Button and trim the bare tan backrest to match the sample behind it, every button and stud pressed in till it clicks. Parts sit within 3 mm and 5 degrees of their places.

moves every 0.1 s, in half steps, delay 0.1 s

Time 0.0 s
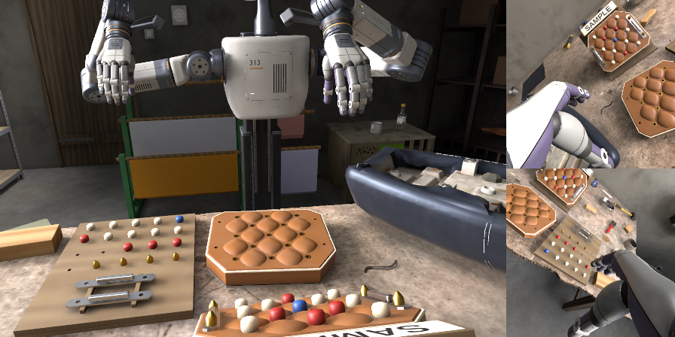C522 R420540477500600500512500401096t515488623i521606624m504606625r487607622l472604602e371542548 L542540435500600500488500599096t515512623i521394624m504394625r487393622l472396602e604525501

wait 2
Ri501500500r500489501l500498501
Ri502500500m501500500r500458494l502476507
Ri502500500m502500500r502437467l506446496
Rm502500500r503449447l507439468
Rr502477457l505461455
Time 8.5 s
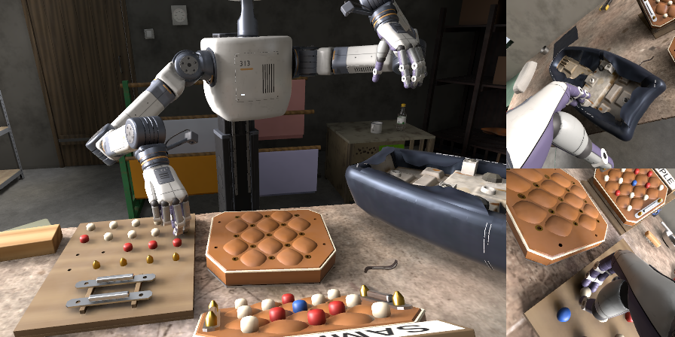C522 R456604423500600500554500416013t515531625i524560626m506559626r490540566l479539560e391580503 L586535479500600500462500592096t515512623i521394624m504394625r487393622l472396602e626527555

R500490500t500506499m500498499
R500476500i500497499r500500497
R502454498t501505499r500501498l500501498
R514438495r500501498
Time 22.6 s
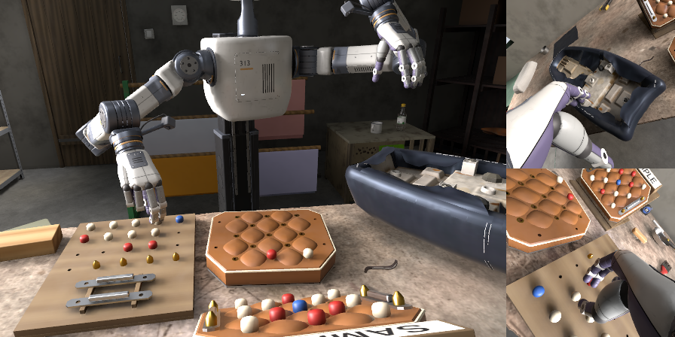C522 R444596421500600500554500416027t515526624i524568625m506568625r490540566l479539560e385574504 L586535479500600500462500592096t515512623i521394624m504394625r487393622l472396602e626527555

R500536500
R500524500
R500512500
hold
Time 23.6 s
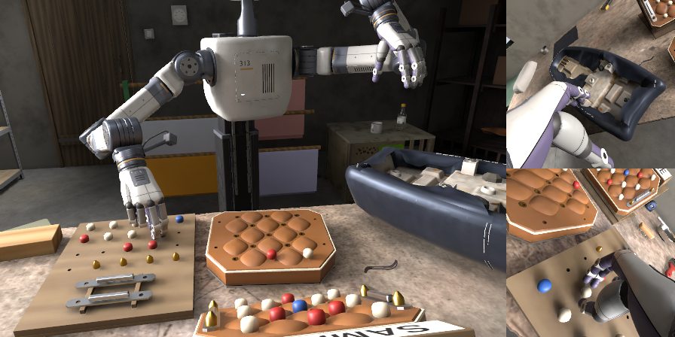C522 R444604421500600500554500416022t515528624i524565625m506565625r490540566l479539560e385576507 L586535479500600500462500592096t515512623i521394624m504394625r487393622l472396602e626527555

Rt500504500i500495500m500495500
Rt500504500i500495500m500495500
Rt500504500i500494500m500495500
Rt500500499i499494500m500500499
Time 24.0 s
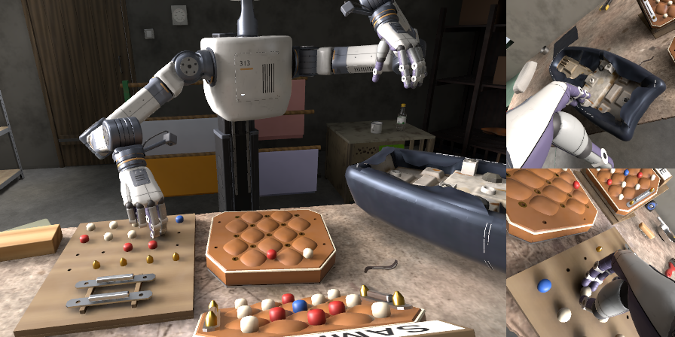C522 R444604421500600500554500416013t515532625i524560626m506560626r490540566l479539560e385576507 L586535479500600500462500592096t515512623i521394624m504394625r487393622l472396602e626527555

Rt500504499i499498499m500498499r500500499
Rt501508498m500497499r500500497l500500497
Rt501507499
R500496500m500498499r500500497
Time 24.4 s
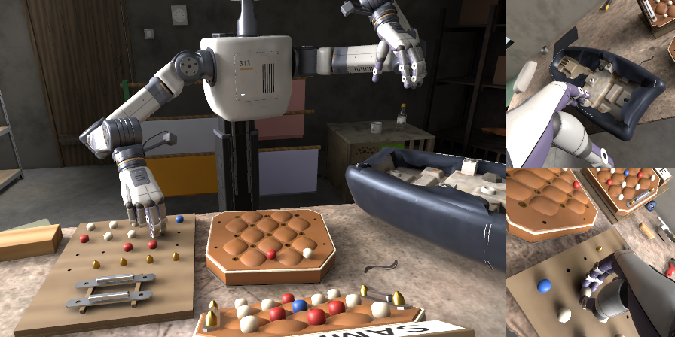C522 R444604421500600500554500416011t515533625i524559626m507559626r490540564l479539558e385576507 L586535479500600500462500592096t515512623i521394624m504394625r487393622l472396602e626527555

R500488500t500505499r500501498l500501498
R502472500r500501498
R502454498
R515438491
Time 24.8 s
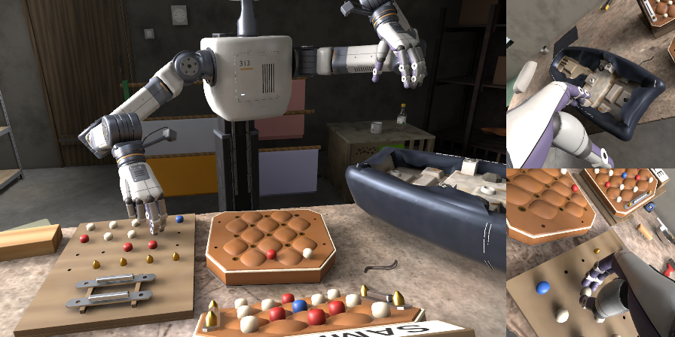C522 R444600421500600500554500416012t515533625i524559626m507560625r490541562l478540556e385575506 L586535479500600500462500592096t515512623i521394624m504394625r487393622l472396602e626527555

R533428476
R558438461
R577460446
R587484439r500501499l501500499
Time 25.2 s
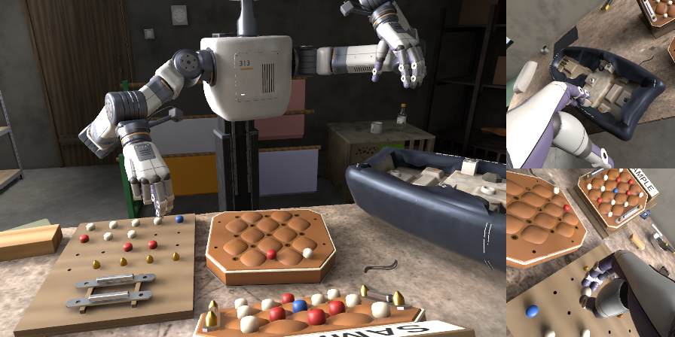C522 R452588416500600500554500416012t515533625i524559626m507560625r490541561l478540555e390573497 L586535479500600500462500592096t515512623i521394624m504394625r487393622l472396602e626527555

R592496437
R591500439t500506498i499497499m499497499r500500499
R591502439r500500499l500500499
R591510439
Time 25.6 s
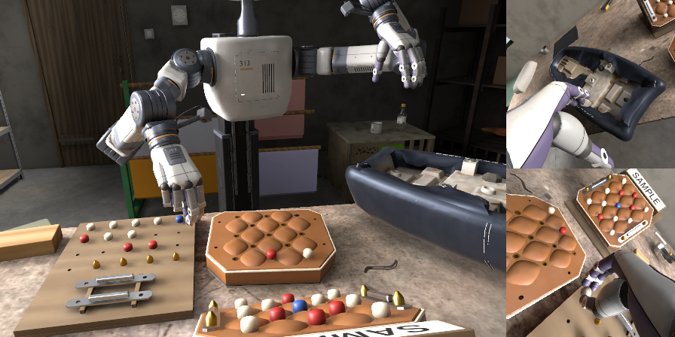C522 R469587404500600501554501416011t515533625i524559625m506560625r490541560l479540555e408573483 L586535479500600500462500592096t515512623i521394624m504394625r487393622l472396602e626527555

R587516439i500497499m500497499
R577520446
R558520459
R537518476
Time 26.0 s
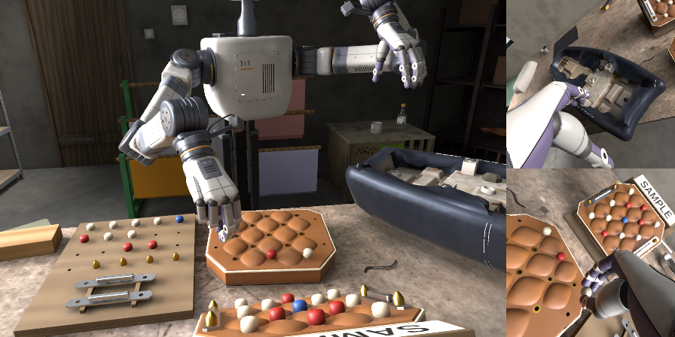C522 R486589392500600501554501416011t515533624i524559625m506560625r490541560l479540554e426571475 L586535478500600500462500592096t515512623i521394624m504394625r487393622l472396602e626527555

R515510489
hold
hold
R500500500
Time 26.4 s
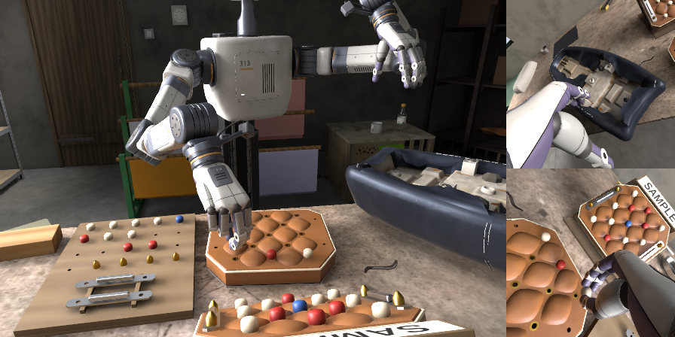C522 R489591390500600500554500416011t515533624i524559625m506560626r490541560l479540554e431570473 L586535479500600500462500592096t515512623i521394624m504394625r487393622l472396602e626527555

R500502500
R500512502
R500522502
R500526502
R500522500
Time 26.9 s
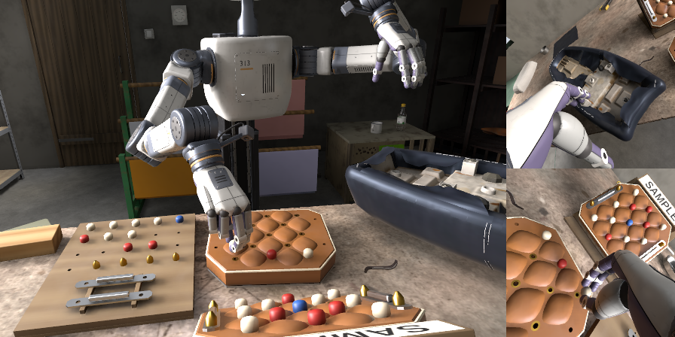C522 R489593390500600500554500416011t515533624i524559625m506560625r490541560l479540554e431571474 L586535479500600500462500592096t515512623i521394624m504394625r487393622l472396602e626527555

R500518500
R500514500
R500514500
R500512500
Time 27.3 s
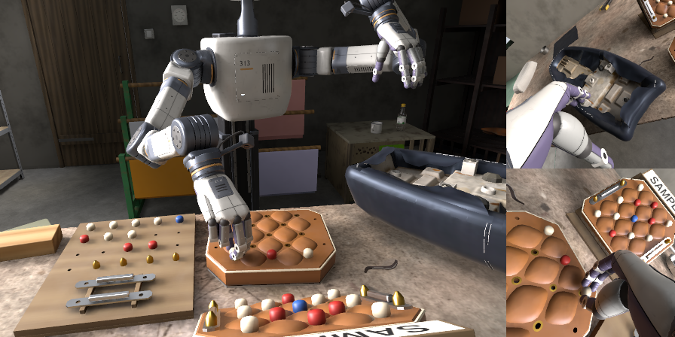C522 R489597390500600500554500416011t515533624i524559625m506560626r490541560l479540554e431573475 L586535479500600500462500592096t515512623i521394624m504394625r487393622l472396602e626527555

hold
R500504500
hold
hold
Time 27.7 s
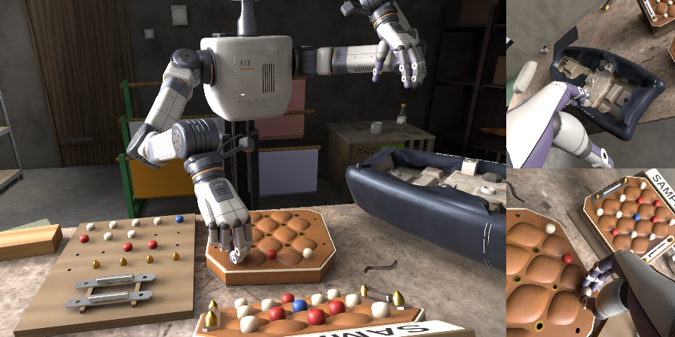C522 R489598391500600500554500416011t515533624i524559625m506559625r490541560l479540554e431573475 L586535479500600500462500592096t515512623i521394624m504394625r487393622l472396602e626527555

R500500500t500503499i500499499m500498499
R500498500t500499500i500499500m500499500
Rt500498500i500502500m500502500
R500494500t500496500i500504500m500505500
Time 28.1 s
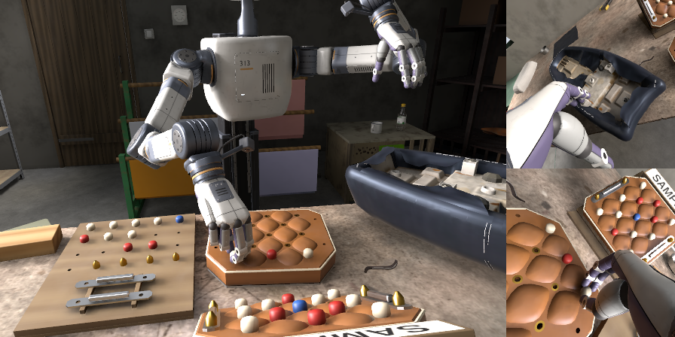C522 R489598391500600500554500416012t515532624i524559625m506559625r490541560l479540554e431573475 L586535479500600500462500592096t515512623i521394624m504394625r487393622l472396602e626527555

R500488500t500493500i500509500m500509500r500500502l500500501
R498478500t500495500m500507500l500500502
R490464503
R477452511i499501500r500500502l500500502
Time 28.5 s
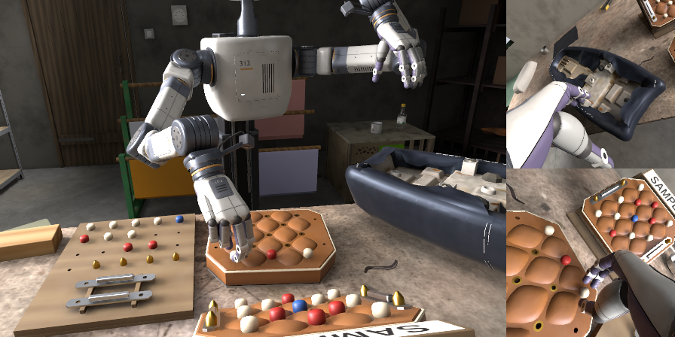C522 R489596391500600500554500416026t515526624i524567625m506567626r490541561l478540555e431573475 L586535479500600500462500592096t515512623i521394624m504394625r487393622l472396602e626527555

R451452521
R424464532r500500502l500500502
R408480537r500500502
R402494541
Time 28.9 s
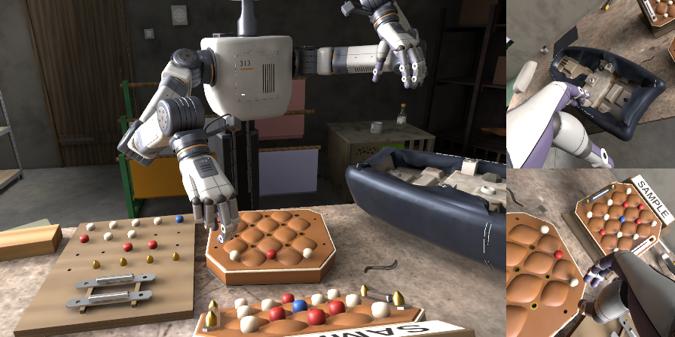C522 R481588394500600500554500416027t515526624i523568625m506568625r490541563l478540557e423571476 L586535479500600500462500592096t515512623i521394624m504394625r487393622l472396602e626527555

R402502541r500499502l500500501
R404508541
R406514539l500499501
R412520535l501499501
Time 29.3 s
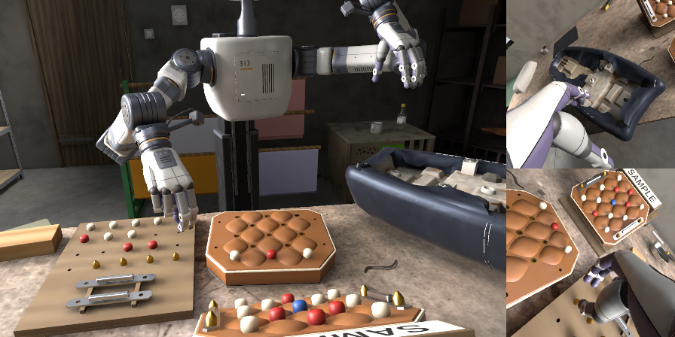C522 R461587402500600500554500416028t515525624i523568625m506568625r490541566l478540558e406573484 L586535479500600500462500592096t515512623i521394624m504394625r487393622l472396602e626527555

R428520528
R449518521
R473510511
hold
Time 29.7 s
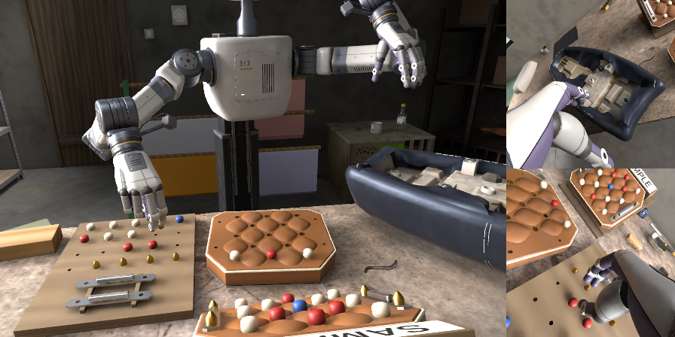C522 R447591408500600500554500416028t515525624i523568625m506568625r490540566l479539559e394572493 L585535479500600500462500592096t515512623i521394624m504394625r487393622l472396602e626527555

R500500500
hold
hold
R500524502
R500548502
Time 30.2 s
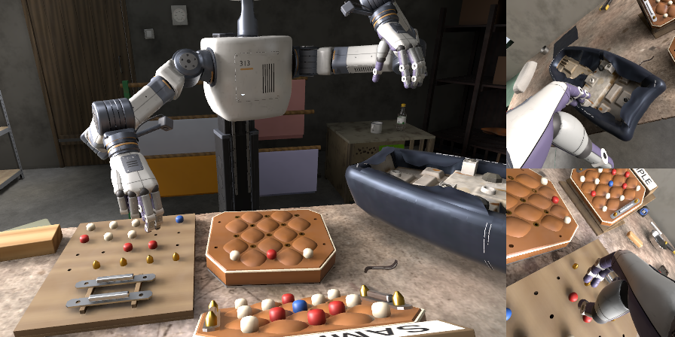C522 R445591409500600500554500416028t515525624i523568625m506568625r490540566l479539559e393572494 L586535479500600500462500592096t515512623i521394624m504394625r487393622l472396602e626527555

R500558502
R500548500
R502536500
R502524500
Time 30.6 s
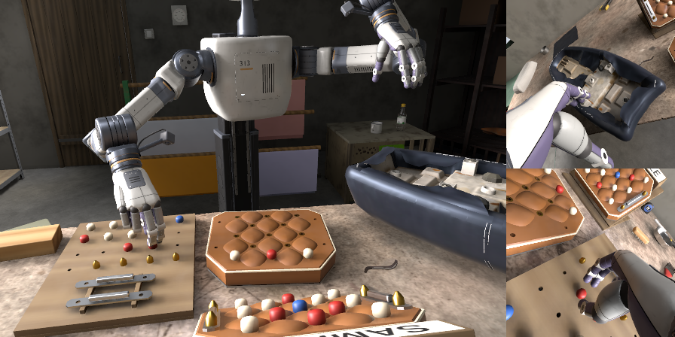C522 R445601409500600500554500416028t515525624i523568625m506568625r490540566l479539559e393576497 L586535479500600500462500592096t515512623i521394624m504394625r487393622l472396602e626527555

R500512500
hold
hold
hold
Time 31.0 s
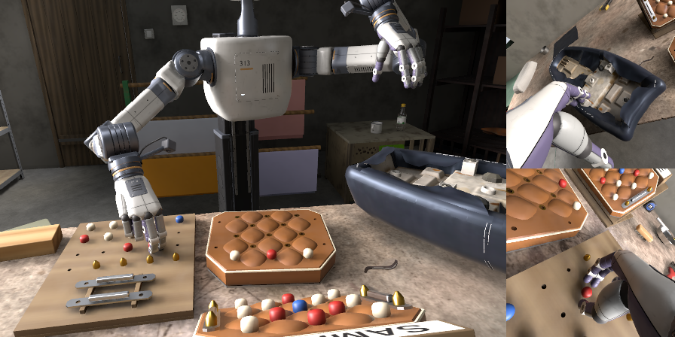C522 R446604409500600500554500416028t515525624i523568625m506568625r490540566l479539559e393577498 L586535479500600500462500592096t515512623i521394624m504394625r487393622l472396602e626527555

Rt500505500i500495500m500495500
hold
Rt500505500i500495500m500495500
Rt500504500i500495500m500495500
Rt500504500i500495500m500495500
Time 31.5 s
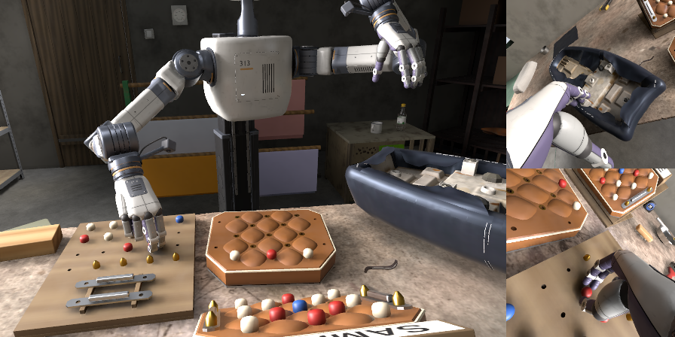C522 R446604409500600500554500416017t515531624i523563625m506563626r490540566l479539559e393577498 L586535479500600500462500592096t515512623i521394624m504394625r487393622l472396602e626527555

Rt500504500i500495500m500495500
Rt501500500i500494500m500499500
Rt500504499i500498499m500498499
Rt501507498i500498499m500497498r500500498l500500498
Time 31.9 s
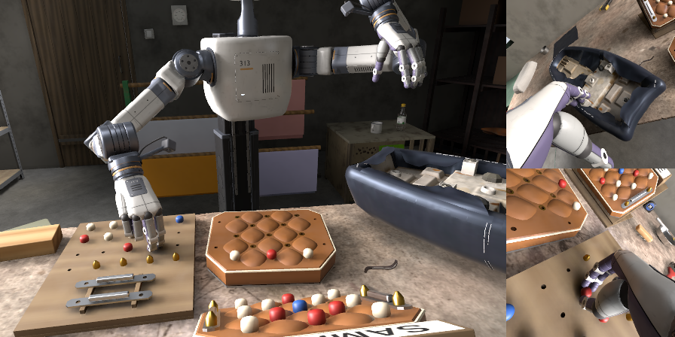C522 R446604409500600500554500416012t515531625i524558626m506560626r490540566l479539559e393577498 L586535479500600500462500592096t515512623i521394624m504394625r487393622l472396602e626527555

Rt500506498i500500499m500498499r500500497
R500496500t501506498i499498499m500497499l500500497
R500488500i499497499r500500497
R502470500t500505499l500501498
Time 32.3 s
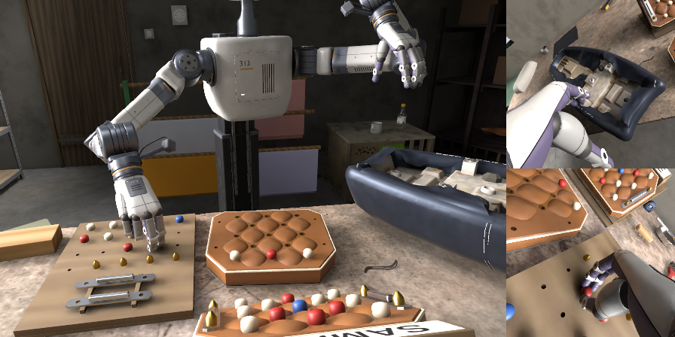C522 R446604409500600500554500416011t515533624i524559625m506560626r491540563l479539557e393577498 L586535479500600500462500592096t515512623i521394624m504394625r487393622l472396602e626527555

R504452500
R518436497
R544428494t500506499r499501499
R575438490
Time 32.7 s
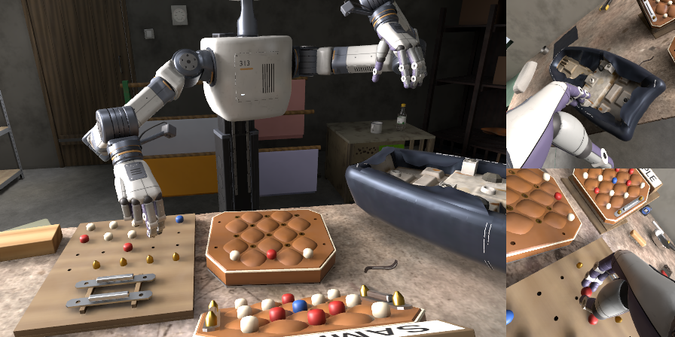C522 R448594409500600500554500416011t515532624i524559625m506559626r491540561l479540555e393574495 L586535479500600500462500592096t515512623i521394624m504394625r487393622l472396602e626527555

R599462489l500500499
R611484488
R615496486
R615500486t500507498r500500499
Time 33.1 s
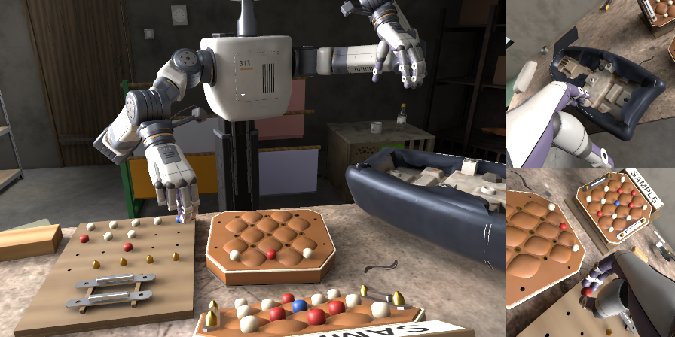C522 R467587407500600500554500416011t515533625i524559625m506559626r490541561l478540555e405573485 L586535479500600500462500592096t515512623i521394624m504394625r487393622l472396602e626527555

R615500486
R617502486m500496499
R615504486i499496499r500501499
R613508488m500496498
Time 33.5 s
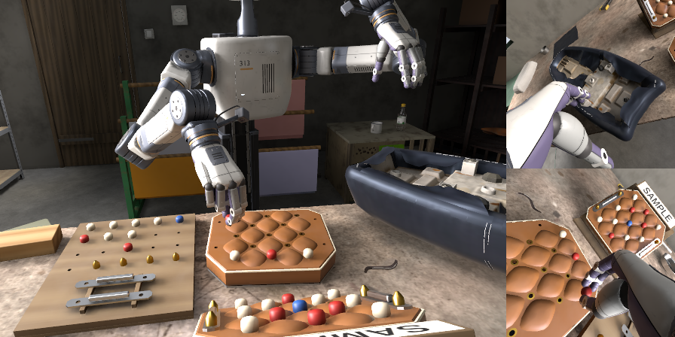C522 R490587404500600501554501416011t515533624i524559626m506559626r490541560l478540554e422574478 L586535479500600500462500592096t515512623i521394624m504394625r487393622l472396602e626527555

R609514488t501507498l501500499
R595520489
R575522490
R546516495
